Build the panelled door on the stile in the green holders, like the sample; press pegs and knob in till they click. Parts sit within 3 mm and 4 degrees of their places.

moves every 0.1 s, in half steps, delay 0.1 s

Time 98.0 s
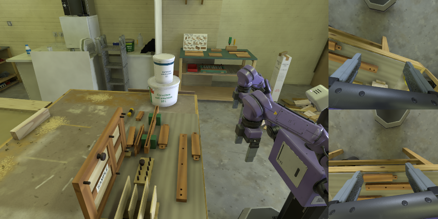C530 R602636479500600500506500400094e653622532 L580633399500600500506500400094e651619383

hold
R500496500 L500496500
R500488500e500488500 L500488500e500488500
R500476500e500476500 L500476500e500476500
R500462500e500462502 L500462500e502460498
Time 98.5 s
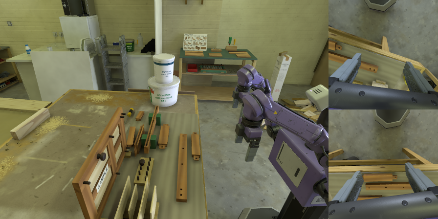C530 R602635479500600500506500400094e653621531 L580632400500600500506500400094e651619383

R502450500e500452500 L500450500e498452500
R502440500e503442494 L500438500e493450503
R500436498e503440492 L500434500e491450504
R500436498e503440492 L500436500e491450502
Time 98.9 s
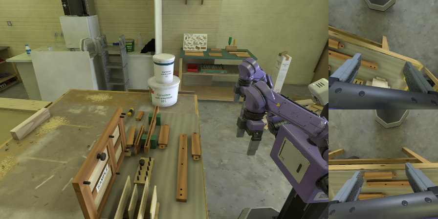C530 R602628479500600500506500400094e653614531 L580624399500600500506500400094e651612383

R500440500e503444496 L500442500e496448501
R500444502e502446498 L500444500e498448500
R500448500e500448502 L500448500e502446500
R500448500e500448502 L500448500e500446500
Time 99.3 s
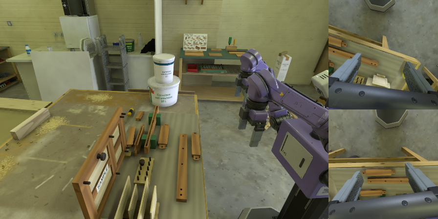C530 R602616479500600500506500400094e654604530 L580613399500600500506500400094e650603383

R500446500e500446500 L500446500e500446500
R500446500e500446500 L500444500e498446500
R500444500e500446500 L500444500e500446500
R500446500e500446500 L500446500e500446500
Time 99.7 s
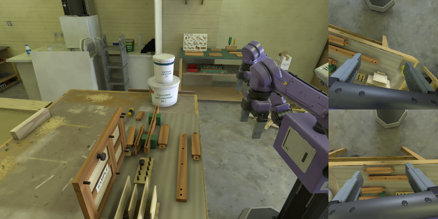C530 R602607479500600500506500400094e654595530 L580604399500600500506500400094e650594383

R500448500e500448502 L500448500e502446500
R500448500e500448500 L500446500e500446500
R502448500e500448502 L500446500e500446500
R502446500e500446500 L500446500e500446500
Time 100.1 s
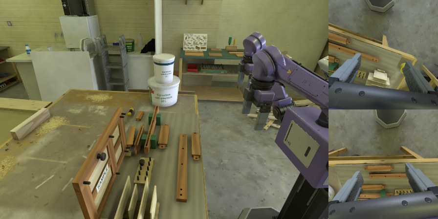C530 R602598479500600500506500400094e654585530 L580595399500600500506500400094e650585383

R500448500e500448502 L500448500e502446500
R500450500e498448502 L500450500e504444499
R500458500e494454509 L500458500e511440496
R500470500e494464509 L500470500e511452496
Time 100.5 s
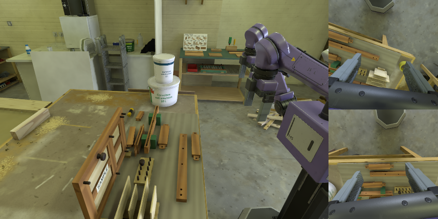C530 R602589479500600500506500400094e654576530 L580586399500600500506500400094e650576383

R500482500e497480506 L500482500e507470497
hold
hold
hold
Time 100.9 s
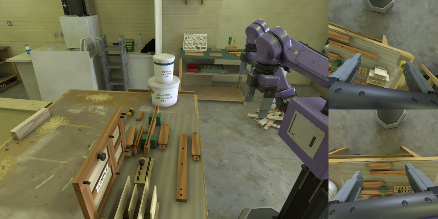C530 R602586479500600500506500400094e653572532 L580583400500600500506500400094e651570383

hold
hold
L502500500
L501500504502500500500
R500500500 L500502510508498499500
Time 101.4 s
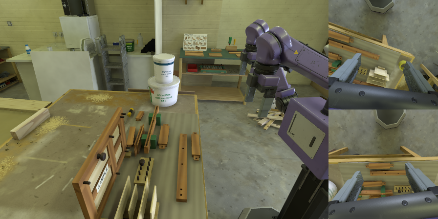C530 R602586479500600500506500400094e653572532 L580583400500600500506500400094e651570383

L499504518514498499500
L499506528523498496500
L499506538531496496500
L499502549540494495500
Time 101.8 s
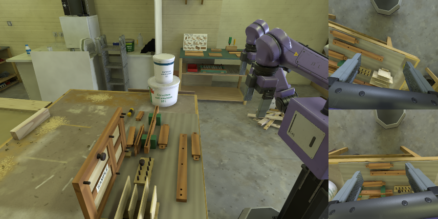C530 R602586479500600500506500400094e653572532 L580584403501600509507509401094e651569382

L498498557546492494500
L496490564554490494500
L495482570561488491500
L493468574567486490500
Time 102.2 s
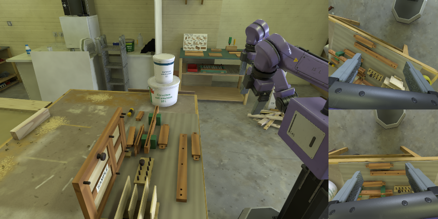C530 R602586479500600500506500400094e653572532 L580583413503593536513535407094e651569378

L488454575573484489500
L482438574580480486500
L478422565584476483500
L470406553587472479500
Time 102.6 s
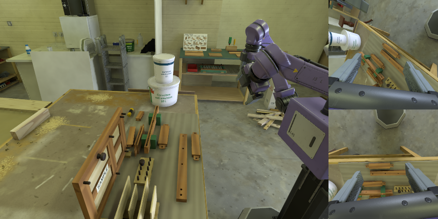C530 R602586479500600500506500400094e653572532 L578575426504569572525569432094e652570372

L461392537590468476500e506508446
L450384517593464472500e507510442
L440380495593460468500e507512440
L428382471592456464500e511514441
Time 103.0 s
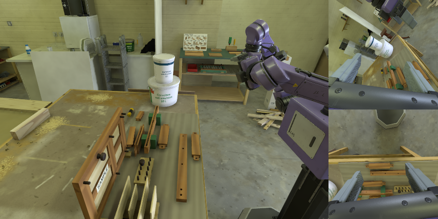C530 R602586479500600500506500400094e653572532 L571558432495524597545587480094e652571364

L418390446591452458500e511516441
L411406423588452451500e513518439
L404430401585450445500e513520439
L401458384583450438500e515522438
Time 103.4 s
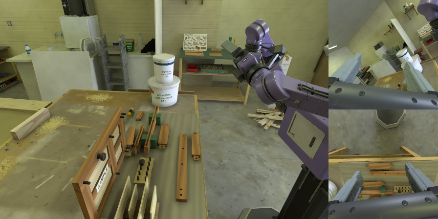C530 R602586479500600500506500400094e653572532 L557540423468478592562569538094e653573354

L401492376578452431500e515524438
L407526375573454426500e517526440
L414558381563456422500e514526444
L424584395547456423500e510526455
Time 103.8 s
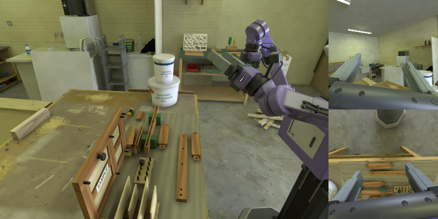C530 R602586479500600500506500400094e653572532 L541538403434462564564516575094e656577344

L429596410527454430500e502524468
L438602415512452435500e494522479
L449606411505452438500e491520482
L463612404508456436500e493520482
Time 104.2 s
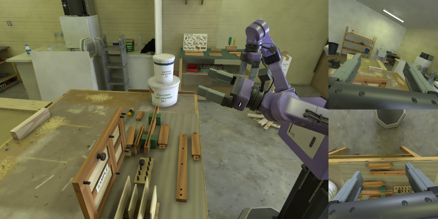C530 R602586479500600500506500400094e653572532 L529554387409485538540481590094e656582338

L480616401510458435500e493518482
L497620404512462433500e495518483
L514618413512464433500e495518483
L528616424514468433500e495518485
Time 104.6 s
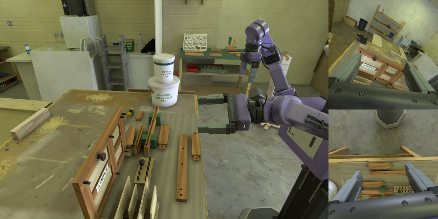C530 R602586479500600500506500400094e653572532 L526574370403520515508466594094e655585335

L541612434516472434500e497518485
L554610441522476435500e499520484
L568610441537476432500e506522477
L582610442556476429500e512526470
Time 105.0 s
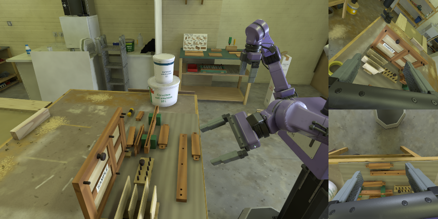C530 R602586479500600500506500400094e653572532 L531590360414550505482460590094e655588331

L595604448573476426500e519528465
L600590463580478429500e523530464
L599568480581482434500e523530466
L593544493576486441500e522528471
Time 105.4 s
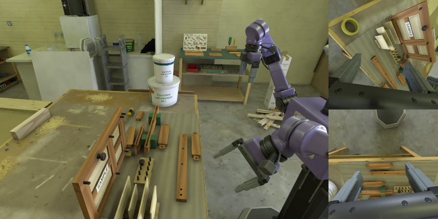C530 R602586479500600500506500400094e653572532 L548610351442578523447443563094e658593326

L583524501568490449500e517524475
L570510505559494458500e516522479
L560502505549498464500e513518484
L546498502540500473500
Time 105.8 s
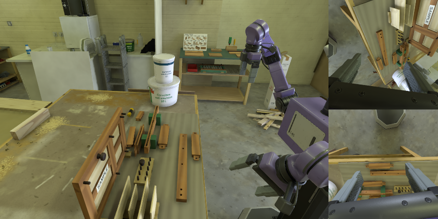C530 R602586479500600500506500400094e653572532 L562614351463578551427442536094e662598321

L534494502530500479500
L522496502519500487500
hold
L506498501505500497500
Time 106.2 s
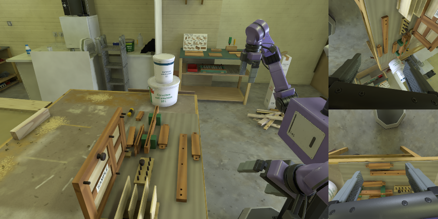C530 R602586479500600500506500400094e653572532 L568614351472572564421445527094e663600319

hold
hold
hold
hold
R503502496498498498500
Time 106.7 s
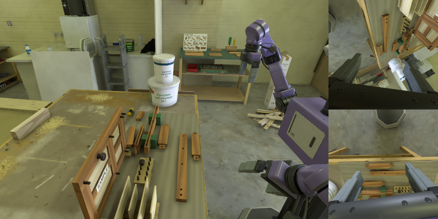C530 R602586479500600500506500400094e653572532 L568614351472571565420445526094e663601319

R506502491495496495500
R511506484489494492500
R516506477482490487500e499502508
R522508467475486483500e500504510
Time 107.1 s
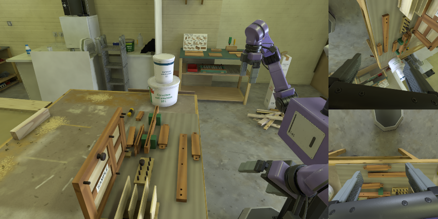C530 R603587477503600496509496400094e653572532 L568614351472571565420445526094e663601319

R528506458467482480500e500504510
R534502449460480476500e498508512
R535496441452478475500e497510514
R536488435444476473500e495512517
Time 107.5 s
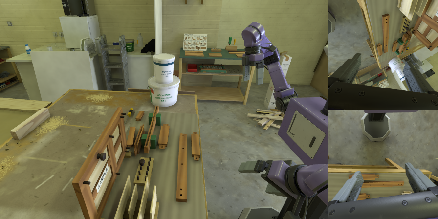C530 R608588470517596478517475405094e652573533 L568614351472571565420445526094e663601318

R533476431438476474500e494512519
R529462428429478475500e494514521
R522446427421484477500e496516522
R509430426412488480500e496518524
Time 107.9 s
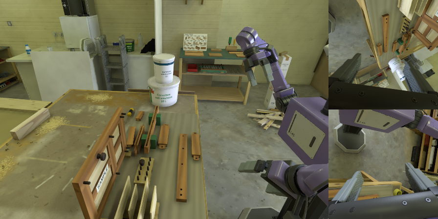C530 R613583458535579449523440423094e652575536 L568614351472571565420445526094e663600318

R492416431408496483500e495520526
R472404442403506486500e495520528
R447396456400518490500e497522530
R420392473402532492500e499524530
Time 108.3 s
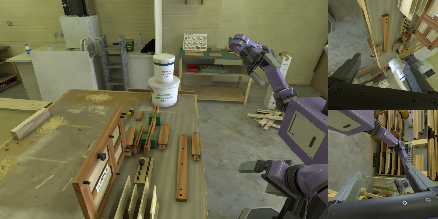C530 R612569446542538418517407466094e651578540 L568614351472571565420445526094e663600318

R389396494405546495500e499526530
R361408517414560494500e499528530
R334430539424574492500e498528532
R314460561437586488500e498530532
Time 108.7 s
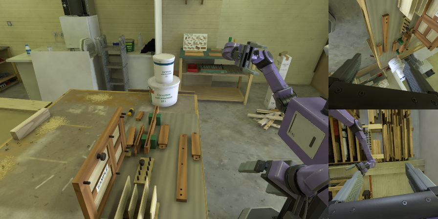C530 R597554444523493403512401510094e650582544 L568614351472571565420445526094e663601319

R300498583452594483500e500530533
R294542603470598476500e500532531
R300588614488598465500e500530531
R313632620506594456500
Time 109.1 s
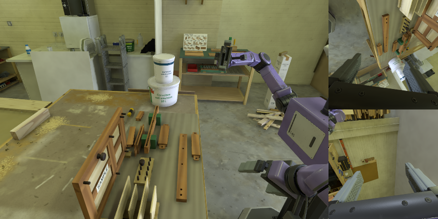C530 R565551456473463411516407534094e649587549 L568614351472571565420445526094e663601318

R336670620522586447500
R363700615534574437500e495524517
R393716608542560428500e490520508
R420718601543550422500e484512499
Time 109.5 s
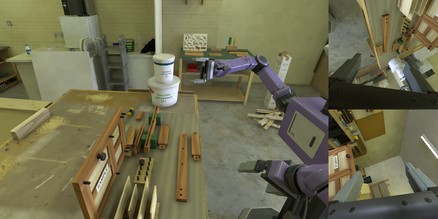C530 R533580478421489440500402518094e649592554 L568614351472571565420445526094e663600318

R442708597541542420500
R459688592537538419500
R474668585533536421500e459498468
R488646575528534424500e453496459
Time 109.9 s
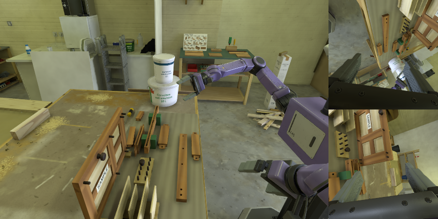C530 R522615495416539463458409500094e645593553 L568614351472571565420445526094e663600318

R500626565522534427500e449498454
R511606553517534430500e448500450
R521590540514534433500e448502450 L500500500
R529576530511532439500e450506450
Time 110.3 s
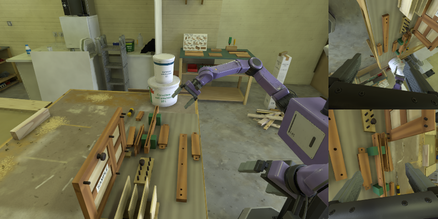C530 R522636505435575485424435502094e637593546 L568614351472571565420445526094e663601318

R533564518509530443500e452508451
R537554509506528446500e456514453
R541546499503526450500e459514456
R542538493502524456500e465514459
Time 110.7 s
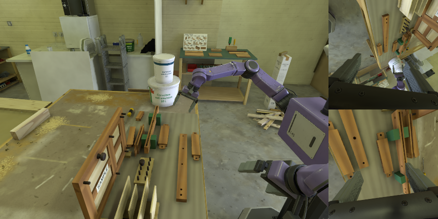C530 R528647508462593498408463514094e629595538 L568614351472571565420445526094e663600319

R539530487499520459500e470514462
R536524482498518465500e472514466
R534520482498516469500e473514471
R530516483499514473500
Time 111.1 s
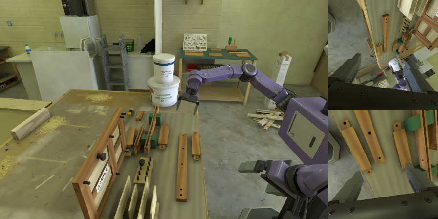C530 R534652506485599501404485526094e623597531 L568614351472571565420445526094e663601319

R525512484498510477500
R519508487497508483500
R514504488498506487500
R509502494
